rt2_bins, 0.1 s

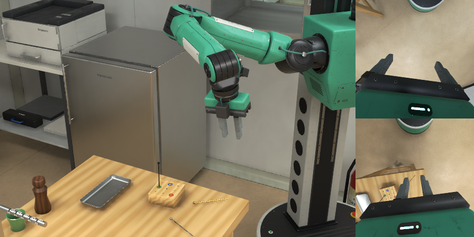R 387 -590 193, -7 18 -98, 68 73 9, 30. L 576 -49 283, 0 0 -100, 0 100 0, 110. Camera 1564 -1056 855, -87 23 -44, 27 96 -2

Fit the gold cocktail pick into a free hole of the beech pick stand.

0 130 115 121 130 130 110 186 128 128 128 128 128 128 0
